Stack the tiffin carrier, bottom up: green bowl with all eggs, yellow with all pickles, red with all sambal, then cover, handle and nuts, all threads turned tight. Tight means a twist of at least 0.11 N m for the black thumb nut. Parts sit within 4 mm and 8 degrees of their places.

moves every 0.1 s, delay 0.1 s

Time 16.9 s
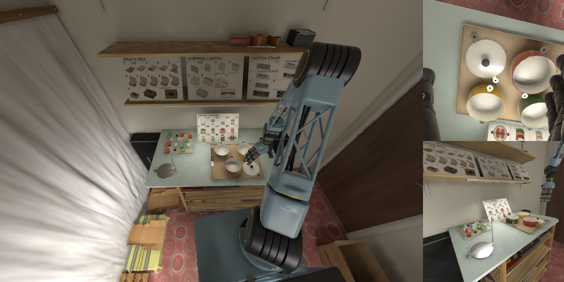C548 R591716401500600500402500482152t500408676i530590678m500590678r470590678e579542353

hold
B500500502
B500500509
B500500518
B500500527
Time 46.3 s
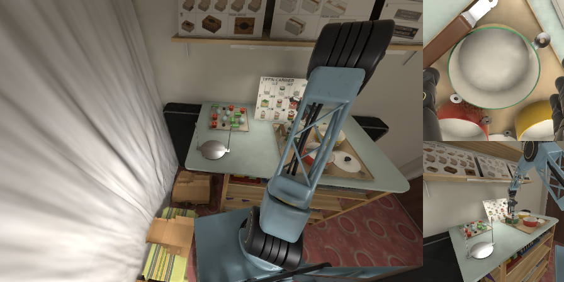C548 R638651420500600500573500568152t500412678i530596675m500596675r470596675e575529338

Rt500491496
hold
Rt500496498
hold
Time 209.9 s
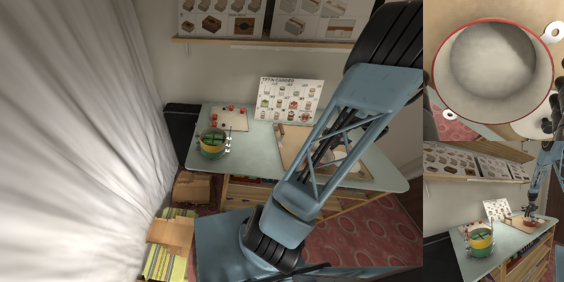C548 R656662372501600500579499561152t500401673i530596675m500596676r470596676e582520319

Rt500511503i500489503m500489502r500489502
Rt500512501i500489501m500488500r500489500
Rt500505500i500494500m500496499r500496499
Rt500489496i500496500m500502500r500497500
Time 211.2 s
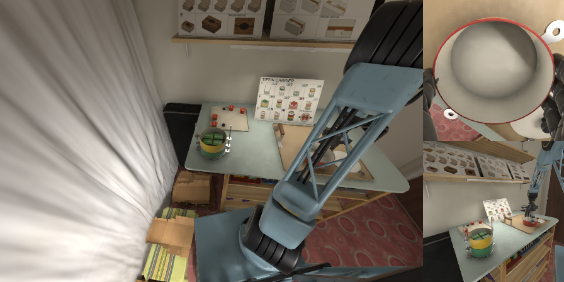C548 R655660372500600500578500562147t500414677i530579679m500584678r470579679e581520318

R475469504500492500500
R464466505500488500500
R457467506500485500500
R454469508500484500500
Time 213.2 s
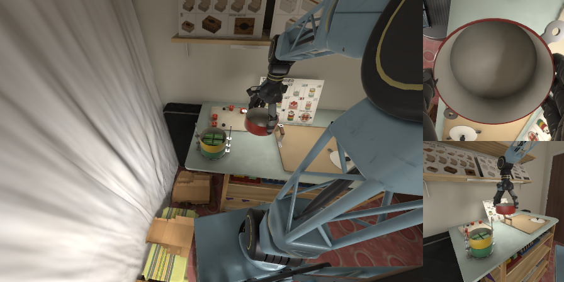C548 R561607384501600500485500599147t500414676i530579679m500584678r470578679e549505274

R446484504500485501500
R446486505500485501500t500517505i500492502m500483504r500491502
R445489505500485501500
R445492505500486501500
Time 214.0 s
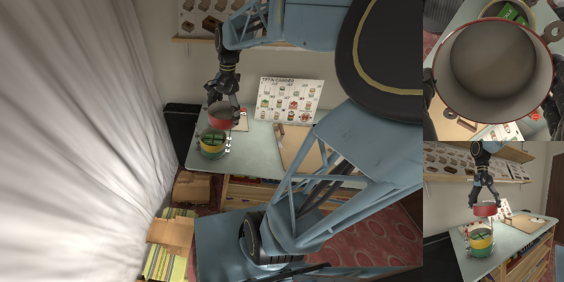C548 R513603388501600500443500582148t500413676i530579680m500584678r470578679e545506280

R474533503500493501500
R488529501
R496519500
R500508500
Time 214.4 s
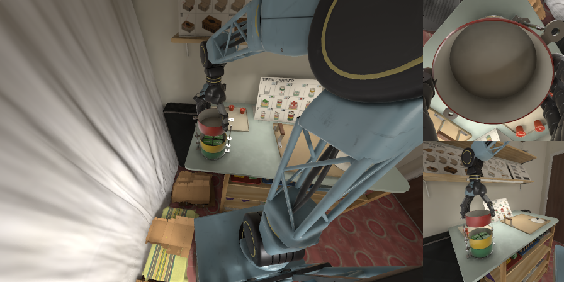C548 R506613388500600500438500578148t500413676i530579680m500584678r470578679e544506285

R501502500
R501500500
hold
hold
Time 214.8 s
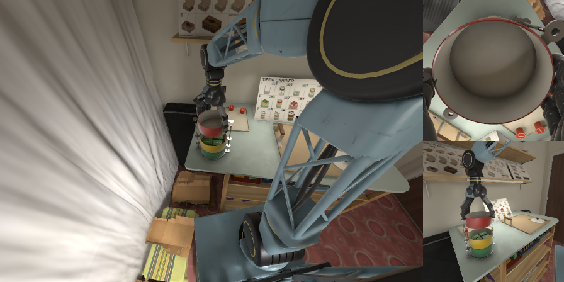C548 R506615388500600500438500578148t500413676i530579680m500584678r470578679e544506286

hold
R500504500
R501509501
R501512501
R501512501
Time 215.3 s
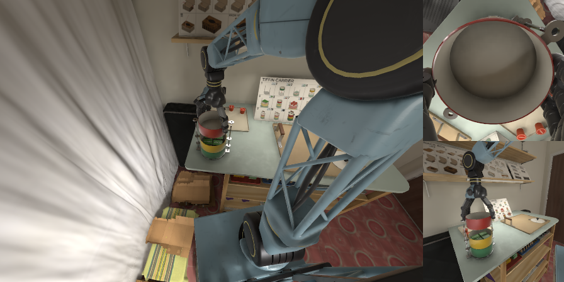C548 R506617388500600500438500578148t500413676i530579680m500584678r470578679e544506287

R500511500
R500509500
R500507500
R500505500501499500500
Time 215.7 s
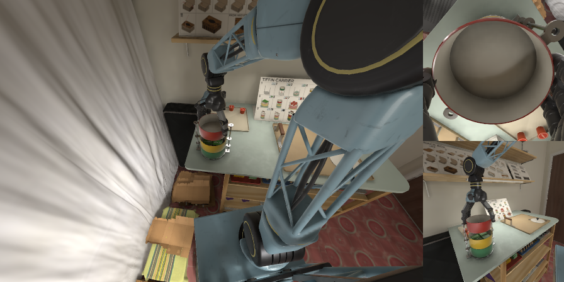C548 R506622389500600500438500578148t500413676i530579680m500584678r470578679e543507289

R500503500
hold
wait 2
R500501500500501500500
R500503499
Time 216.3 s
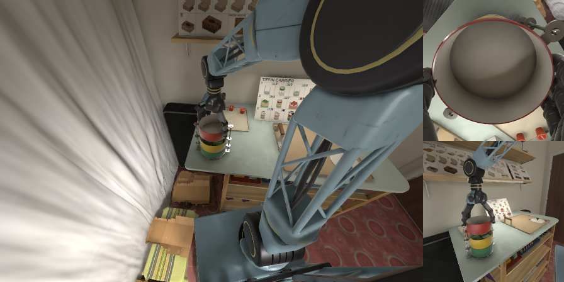C548 R506623389500600501437499578148t500413676i530579680m500584678r470578679e543507289

R500505499
R500506499
R500506500
R500505500
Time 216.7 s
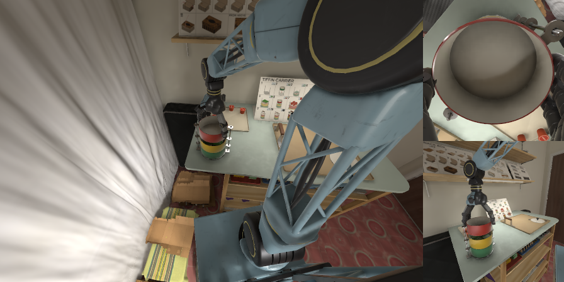C548 R506626388500600501438499578148t500413676i530579680m500584678r470578679e543507290

R500503500
hold
hold
hold
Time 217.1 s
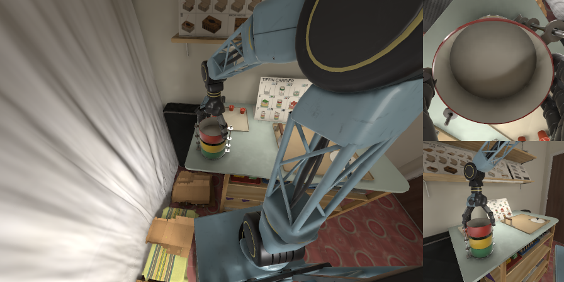C548 R506627388500600501438499578148t500413676i530579680m500584678r470578679e543507291

R501503500
R501507500
R500510501t500517505i500491502m500482504
R500508500
R500505500
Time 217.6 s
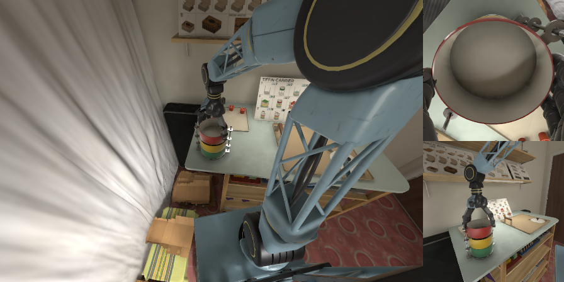C548 R506630389500600501438499578148t500413676i530578680m500583678r470578679e543507292

hold
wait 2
Rt500509503i500496501m500491502r500496501
Rt500501500i500500501m500500501r500500501
Rt500499500i500501500m500501500r500501500
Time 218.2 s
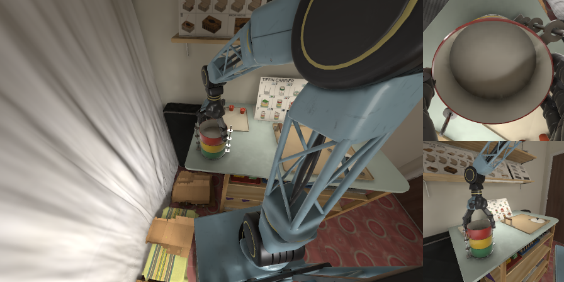C548 R506631389500600501438499578149t500412676i530578680m500583678r470578679e543507293

hold
Rt500499500i500501500m500500501r500501500
Rm500501500
Rt500497501i500505500m500505500r500505500
Rt500496500i500510498m500507499r500510499
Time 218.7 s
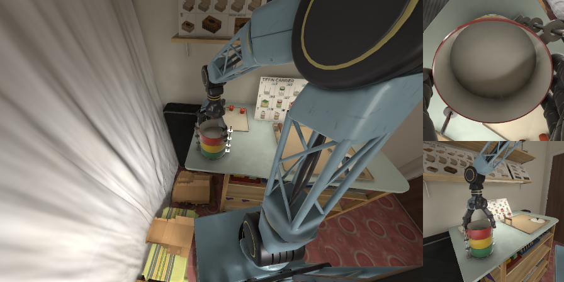C548 R506631389500600501438499578152t500408675i530582680m500587678r470581679e543507293

Rt500494498i500511497m500507498r500512497
Rt500497499
Rt500499499i500504498
Ri500502499
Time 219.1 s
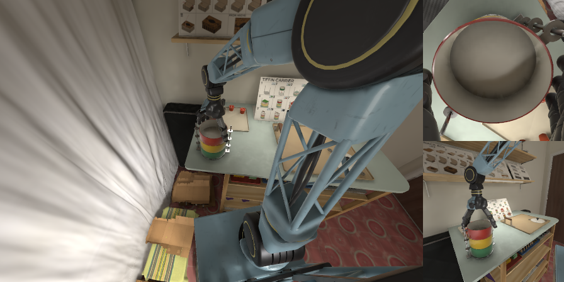C548 R506631389500600501438499578152t500404674i530592677m500594676r470592677e543507293

Rr500501500
hold
R500498500
R500495500
R500488500
R500482499
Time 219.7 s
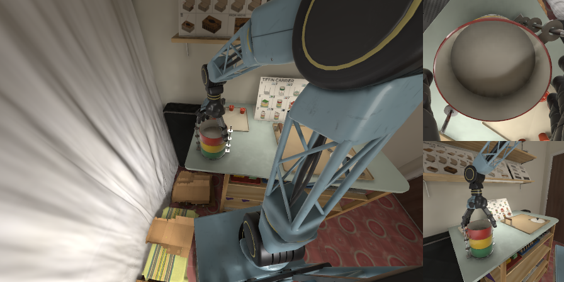C548 R506630389500600501438499578152t500405674i530593677m500594676r470594676e543507292

R500480499
R500485500
R501492501
R501497501
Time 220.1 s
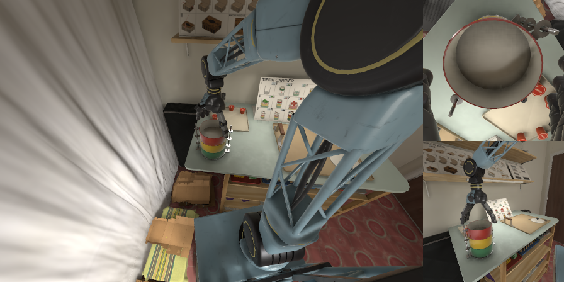C548 R506623388500600501438499578152t500405674i530593677m500594676r470593677e543507289

hold
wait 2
Ri500503499r500502499
Ri500511495m500499501r500510495
Rt500501501i500517491m500498501r500517491
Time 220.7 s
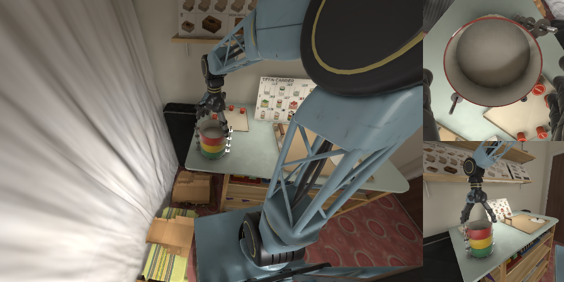C548 R506622389500600501438499578152t500405674i530594676m500594676r470594676e543507289

Rt500502502i500521487m500497502r500522487
Ri500516490r500517489
Ri500513491r500514490
Ri500509493r500509492
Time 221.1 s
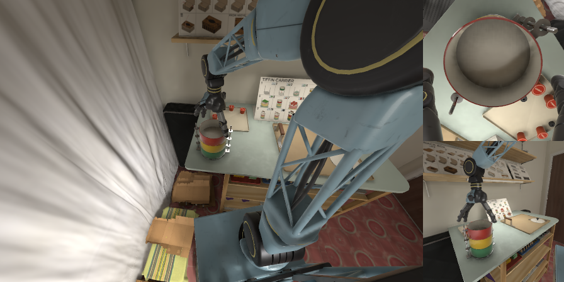C548 R506622389500600501438499578152t500406676i530617663m500591678r470617663e543507289

Rt500501500i500506495r500506495
hold
R500497500t500504500m500496500
R500491500t500507500i500501499m500493500
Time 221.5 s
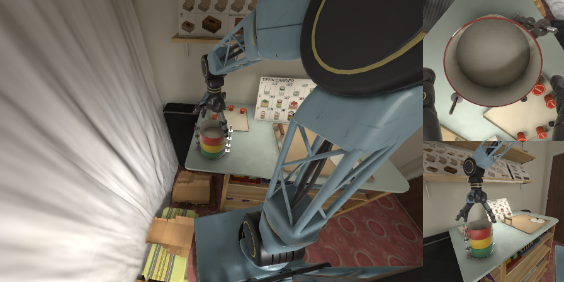C548 R506622389500600501438499578152t500408676i530624658m500591678r470625657e543507289

R503483505499500500500t500509500m500490500
R507474514t500510499m500490499
R511475527498500501500t500509499m500490499
R514484539498499501500t500508499m500490499
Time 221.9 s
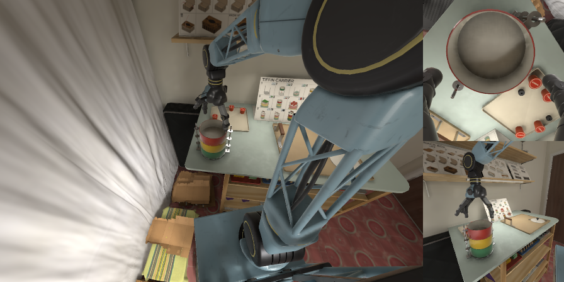C548 R508614392500600500438500578136t500419676i530625657m500578678r470625657e544507288

R513499548497498502500t500507500m500490500
R509513551497498503500t500507500m500489500
R503524548496498503500t500507500m500489501
R497531544496498503500t500507499m500489500e502521557
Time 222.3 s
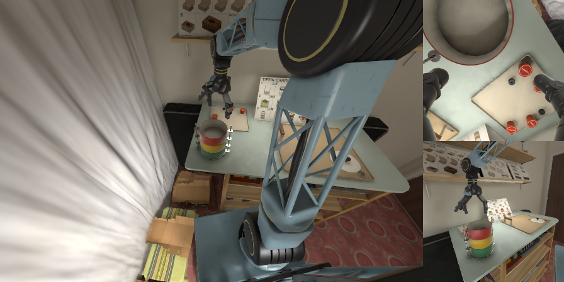C548 R512615411496600495436501577115t500427676i530625657m500565678r470625657e543510305

R493536541496498503500t500508499m500489500
R491538539497497504500t500508500m500488500
R489539538497497505500t500509500m500488500
R488539537496497505500t500509500m500488500
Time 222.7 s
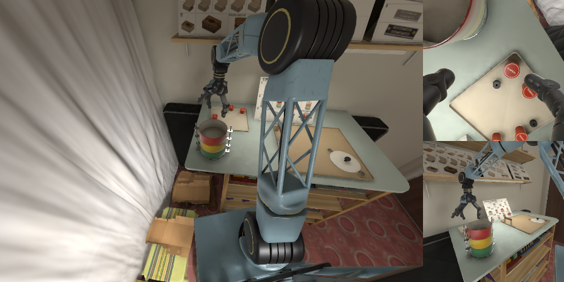C548 R508631430491599488433503574090t500437676i530625657m500550678r470625657e543523334

R491537538495497505500t500509500m500489500e496536552
R493534540494496507500t500509500m500495500e488539550
R497529541493496508500t500509500m500496500e483542548
R502522540493496508500t500510500e490544545
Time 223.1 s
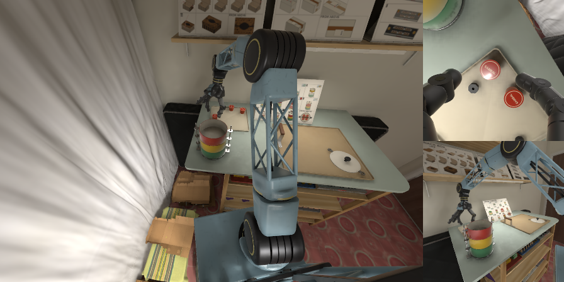C548 R505644444485597479429504570072t500445676i530625657m500541678r470625657e541535350

R507517538494496507500t500511500
R510518535494496507500t500501500m500497500
R511521533494496508500t500506499i500496503m500487497r500496503
R509522523495497506500t500502500i500500501m500499500r500499500
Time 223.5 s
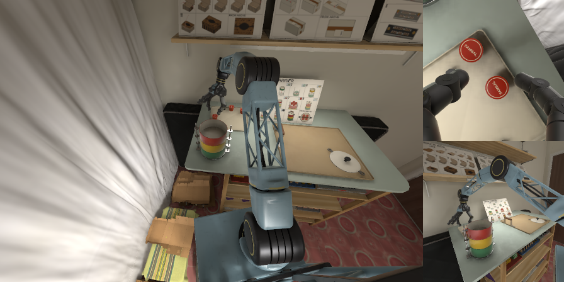C548 R508651459477592469424503565061t500454676i530625657m500538678r470625657e540554369

R506517511t500505500i500501499r500501499
R502509502t500504500m500506501
R501503500
hold
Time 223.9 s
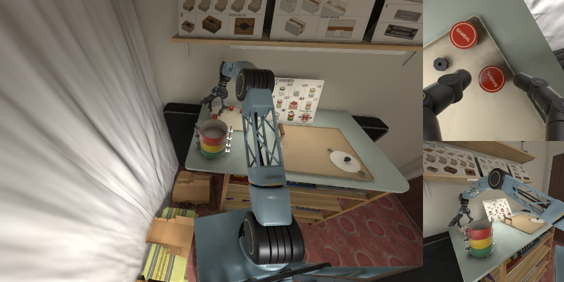C548 R510658464474590465423503563056t500458676i530624657m500538678r470625656e542566377

hold
R501505500
R502511501
R502516501
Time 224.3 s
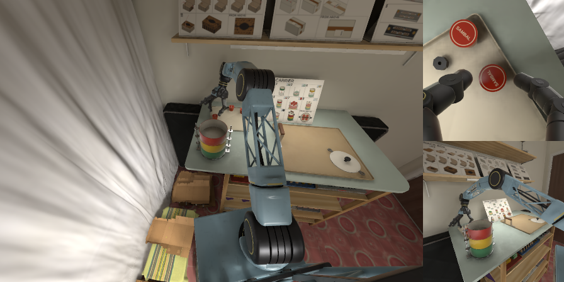C548 R510659464474590465423502563056t500459676i530624657m500538678r470625656e543566377

R501517501
R500516500
R500513500
R500507500
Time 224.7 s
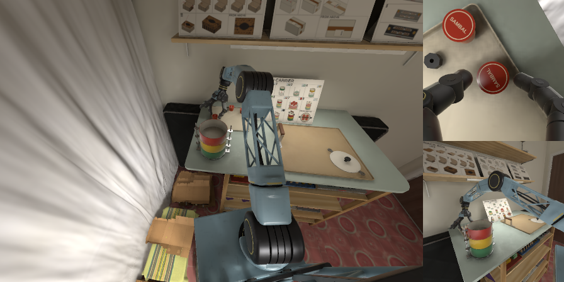C548 R511666464474590465423503564056t500459676i530624657m500538678r470625656e543570379

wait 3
Rt500503500m500497500
Rt500507500m500494500
Rt500510500m500490500
Rt500511500m500489500
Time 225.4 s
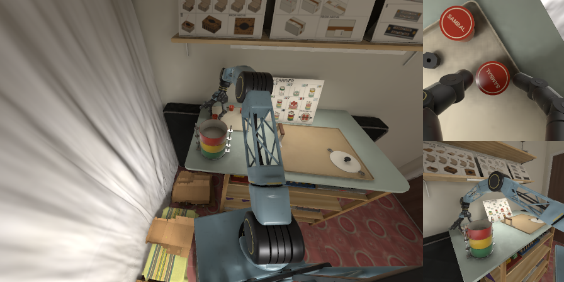C548 R511667464474590465423502564051t500461676i530624657m500536678r470625656e543570379

Rm500494500
Rt500501500i500499501m500497499r500498502
Rt500503498i500495505m500492497r500493506
Rt500505498i500493506m500488496r500493506
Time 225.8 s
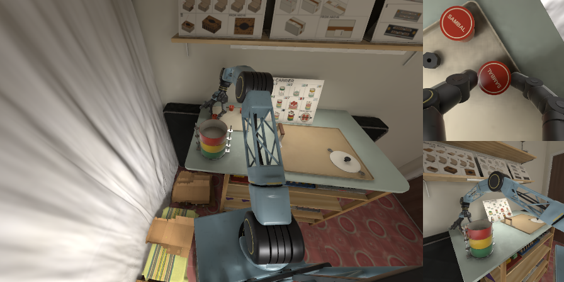C548 R511667464474590465423502564040t500468676i530624657m500531679r470625657e543570379

Ri500493506m500490497r500492506
Rt500508498i500492506m500488497r500492506
Ri500492506r500492506
Ri500492506r500492505
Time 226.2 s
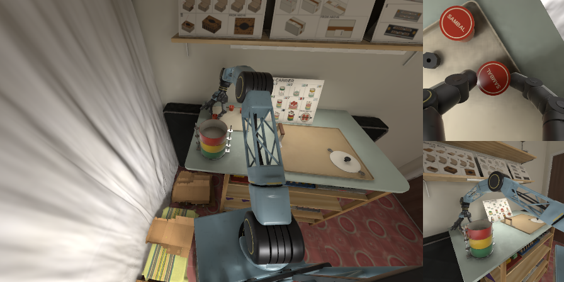C548 R511667464474590465423502564039t500467676i530617664m500529677r470616664e543570379

Ri500492505r500492505
Ri500505496r500505496
Ri500505496r500505496
hold
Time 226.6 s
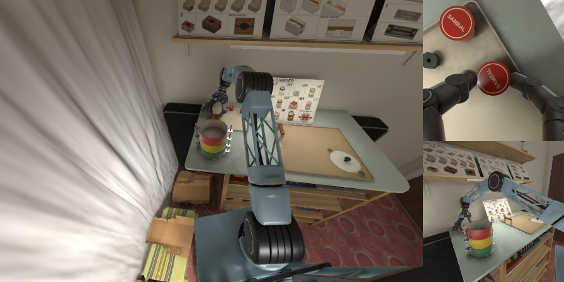C548 R511667464474590465423502564039t500467675i530609669m500529677r470608669e543570379

Ri500505496r500505496
Ri500505496r500505496
Ri500505496r500505496
Ri500505496r500504497
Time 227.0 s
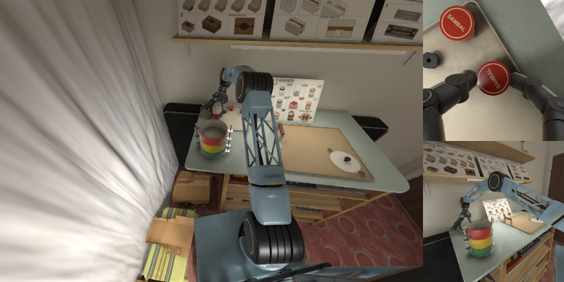C548 R511667464474590465423502564039t500467675i530617663m500529677r470616663e543570379

hold
hold
hold
R500494499
R498487497
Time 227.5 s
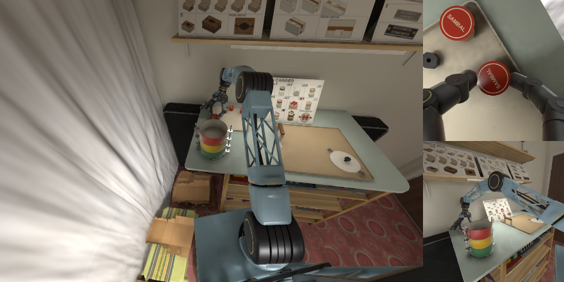C548 R511666464474590465423503564039t500467675i530621659m500529677r470619661e543569379

R492476492
R485470485500501500500
R476469475
R470472468500502501500
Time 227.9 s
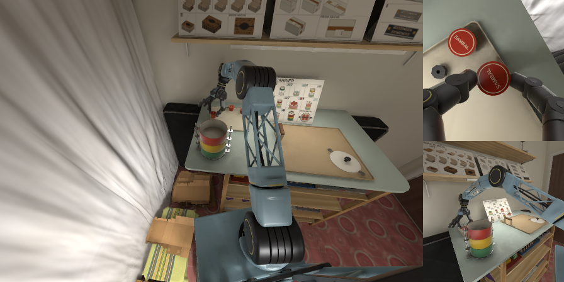C548 R506657460474590466423502564039t500467675i530621659m500529677r470619661e542563375

R466475464500502501500
R467478462500503500500
R468479461499503500500
R469477461499504500500
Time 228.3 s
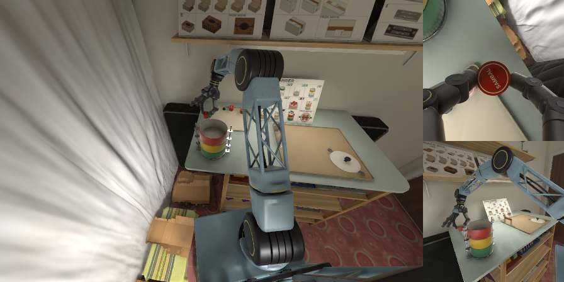C548 R493647445472590467426502567039t500467675i530621659m500529677r470619661e538548363

R474473462499505500500
R479467462499506500500
R488462463499506501500
R497460464499506501500
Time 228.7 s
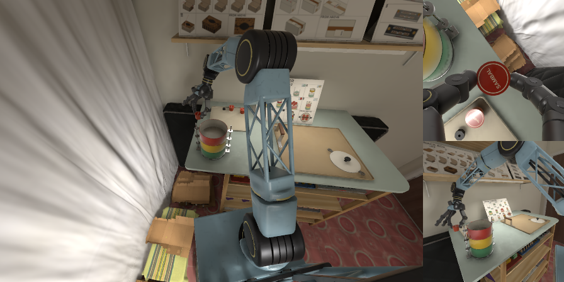C548 R482633427469590469432502573039t500467675i530621659m500529677r470619661e536531345

R507460464499505500500
R512462462499505500500
R516465460499504500500
R518469459
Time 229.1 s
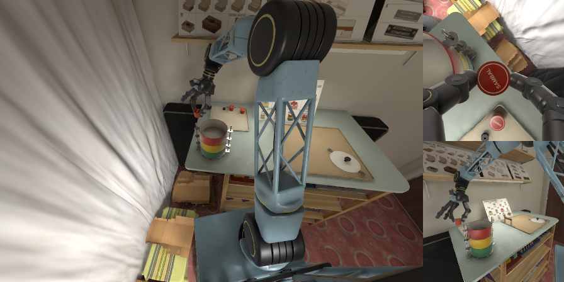C548 R485620413467590471437502578039t500467675i530621659m500529677r470619661e539522331

R520474457499501500500
R522482455499501500500
R524495454499501500500
R522509457
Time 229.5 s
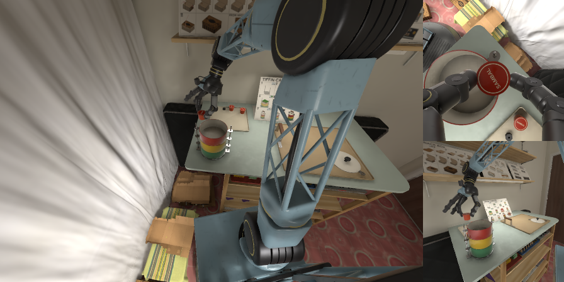C548 R493610395466590472440502580039t500467675i530621659m500529677r470619661e543512311

R515525469
R509533482
R505530493
R502519498
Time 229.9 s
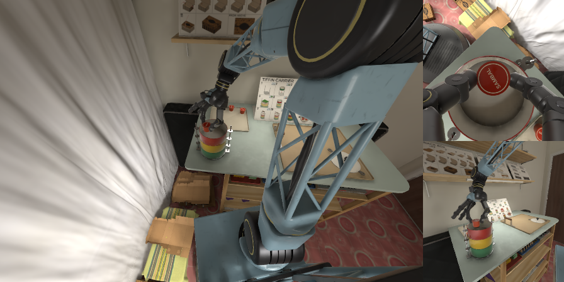C548 R499621384466589472440502580039t500467675i530621659m500529677r470619661e545509301

R501508499
hold
hold
hold
R500504500500501499500
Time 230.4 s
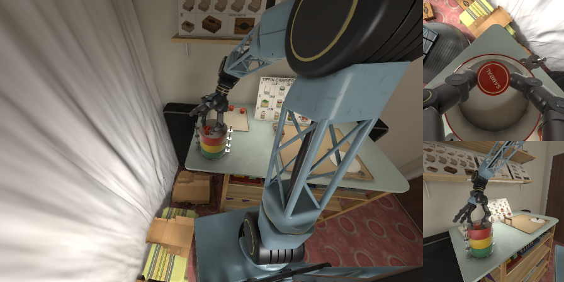C548 R499624383466590471439503579039t500467675i530621659m500529677r470619661e545510303

R501510500500502499500
R501515500500503499500
R501517500
R500517500501502500500
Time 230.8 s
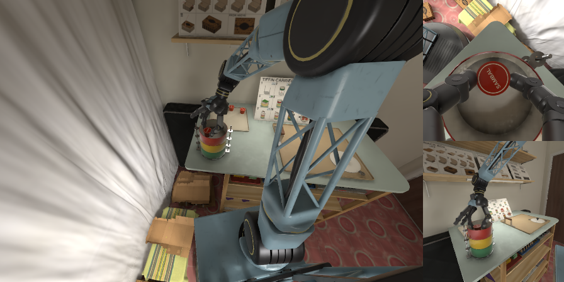C548 R500629383466590472442503581039t500467675i530621659m500529677r470619661e545510304

R500516500
R501511500
R500508500
R500504500
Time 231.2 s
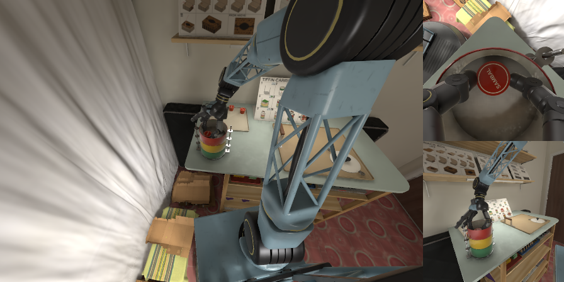C548 R500635383466590473443503582039t500467675i530621659m500529677r470619661e544511306

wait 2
Rt500506499i500502498m500491498
Rt500502500i500501499m500497500
Rt500499500i500499500m500501500
Ri500499501
Rt500499500
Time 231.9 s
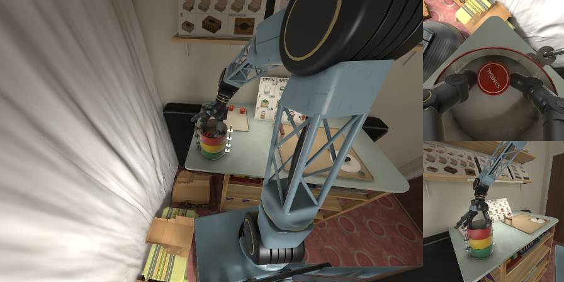C548 R500635383466590473443503582042t500466676i530622659m500531678r470619661e544511307

Rt500499500m500501500
Rt500498500m500502500
Rt500497500
Rt500498500
Rt500499500i500501499m500501500r500502499
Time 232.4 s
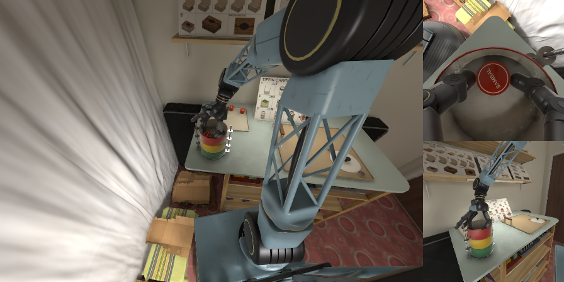C548 R500635383466590473443503582046t500463676i530622659m500533678r470619661e544511307

R500499500i500502499m500501500r500504498
R500494500i500502498m500502500r500504497
R500488500i500502499
R500482500r500501499
R502479502500500499500r500501499
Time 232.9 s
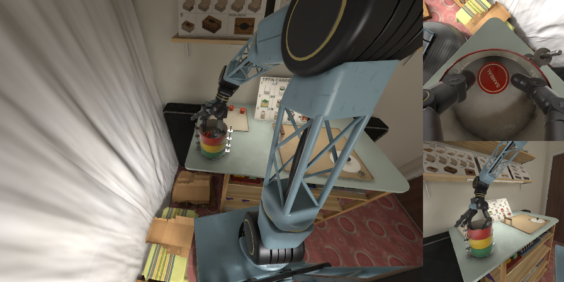C548 R500631383466590473443503582048t500463676i530625657m500535678r470624658e545510304

R506474510501500496500
R512472521503501492500
R519477534505503488500
R525487543507504485500
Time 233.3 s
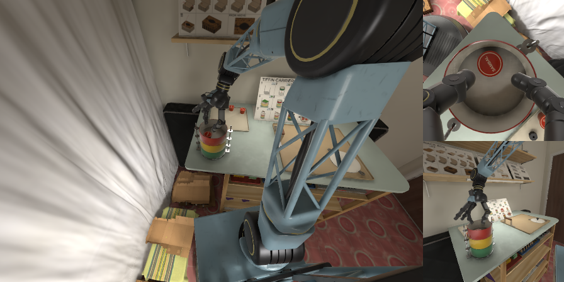C548 R503621389473593477444504583048t500463676i530625657m500535678r470624657e544510302

R528497547508504483500
R529504547509504482500
R530509547510504482500
R531513546510504482500
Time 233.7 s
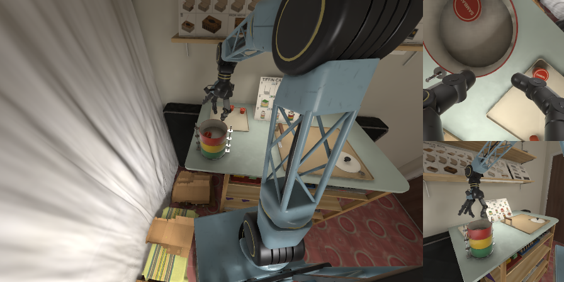C548 R515620409494599488451508587048t500463676i530625657m500535678r470624657e543512309

R532516545510503483500
R531519543510503484500
R531521543509503485500
R531523543508503487500
